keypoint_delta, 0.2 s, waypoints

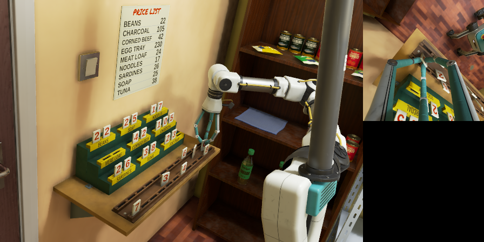R 213 661 1236, 0 100 -1, -30 0 -95, 9, tips 0 -11 199, 8 5 200, -10 6 200. Base. Camera 711, 7 43 90, 99 -17 0

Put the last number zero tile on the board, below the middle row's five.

R501499500498501496501501505t500498500i500500499m505497500 B500500500
